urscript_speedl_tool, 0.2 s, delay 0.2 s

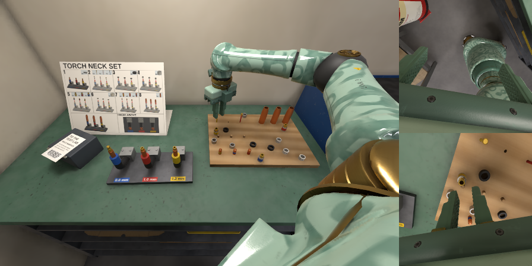R 76 391 516, 1 100 -1, 83 -1 55, 21. L -409 215 -46, 0 100 0, 77 0 64, 110. Base. Head -40 44. Camera 514, 0 69 72, 100 0 0

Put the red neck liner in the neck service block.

speedl(in_tool([0.002, 0.209, 0.043, -0.02, -0.02, 0.09]), a=5) # right
rq_move(206) # right
speedl(in_tool([0.000, 0.000, 0.000, 0.00, 0.00, 0.00]), a=5) # left
rq_move(0) # left
set_base([0.000, 0.000, 0.00])
set_head([0.00, 0.00])
